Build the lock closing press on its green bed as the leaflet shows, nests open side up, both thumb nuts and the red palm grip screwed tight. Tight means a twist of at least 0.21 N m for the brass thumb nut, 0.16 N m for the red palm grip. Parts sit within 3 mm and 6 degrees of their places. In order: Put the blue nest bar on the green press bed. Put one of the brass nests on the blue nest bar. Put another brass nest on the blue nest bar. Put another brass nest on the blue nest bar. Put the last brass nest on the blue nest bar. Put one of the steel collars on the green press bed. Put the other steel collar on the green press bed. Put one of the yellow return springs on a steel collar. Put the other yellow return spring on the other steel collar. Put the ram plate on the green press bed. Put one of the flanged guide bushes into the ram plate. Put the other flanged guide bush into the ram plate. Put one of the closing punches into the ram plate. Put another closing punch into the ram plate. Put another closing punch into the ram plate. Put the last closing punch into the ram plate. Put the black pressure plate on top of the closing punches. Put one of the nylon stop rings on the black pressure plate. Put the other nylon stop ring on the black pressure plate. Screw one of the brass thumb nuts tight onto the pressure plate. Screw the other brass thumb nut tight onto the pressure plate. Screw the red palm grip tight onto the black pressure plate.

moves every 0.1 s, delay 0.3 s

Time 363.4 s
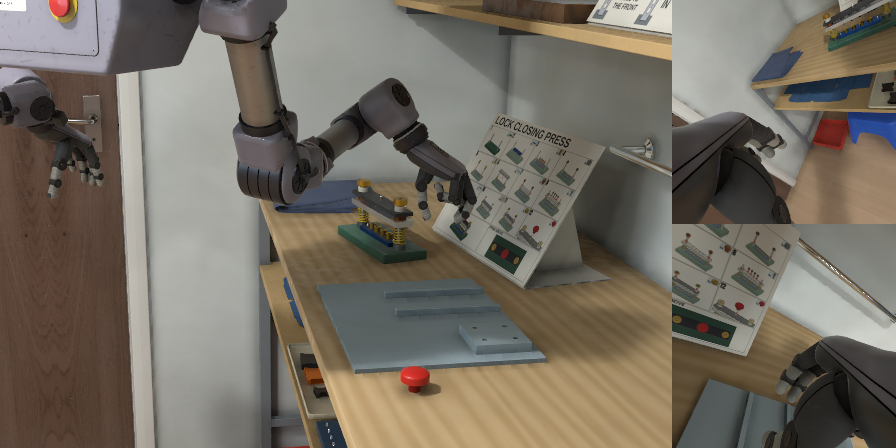C516 R549614653500600501599500486039t515520624i523574625m505574626r489540566l473538559e477581591 L377610681500600500452500412096t515512623i526395624m505394625r484394622l460398603e313569599

hold
hold
hold
R498502488500498500500t500496500i500504500m500503499
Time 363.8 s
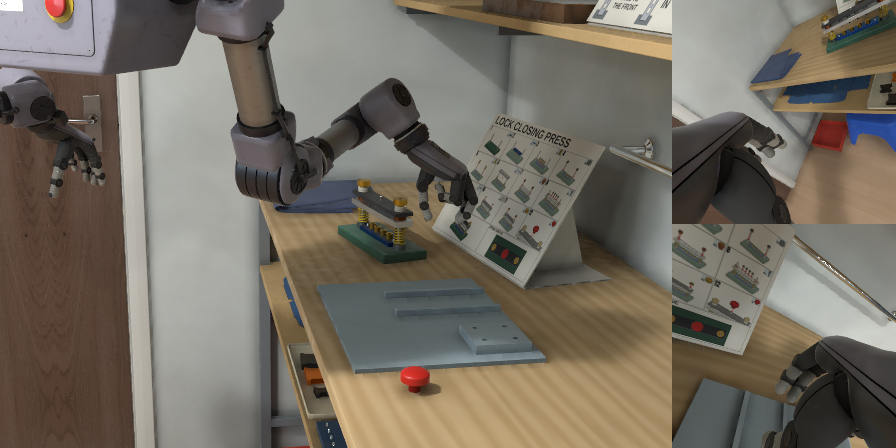C516 R549613653500600500599500485039t515520624i523574625m505574626r489540566l473538559e477581591 L377610682500600500452500412096t515512623i526395624m505394625r484394622l460398603e312568599

R495504475500496500500t500495500i501506500m500505499
R493507461500494500500t500495500m500505500
R492508454500492500500
R490509449500491500500
